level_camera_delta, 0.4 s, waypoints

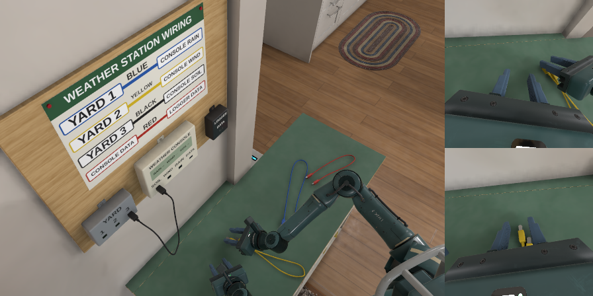R 20 1262 577, -73 58 38, 45 -1 89, 37. L -22 1219 450, -36 57 73, 90 1 44, 38. Base. Camera 1304, -1 79 62, 100 1 0

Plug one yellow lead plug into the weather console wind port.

R495522497500500500490 L500500500 B500500500
